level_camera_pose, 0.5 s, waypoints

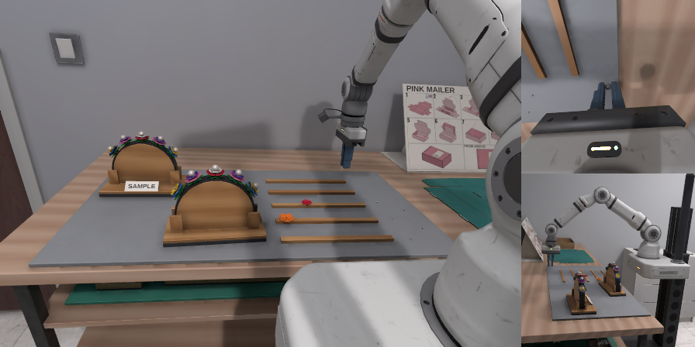R 282 321 825, 3 100 0, -10 0 99, 11. Base. Camera 367, 2 41 91, 100 -5 0
R570580456503600500490500599011 B500500500

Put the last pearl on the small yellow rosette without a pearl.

R533568431527596503489500599008
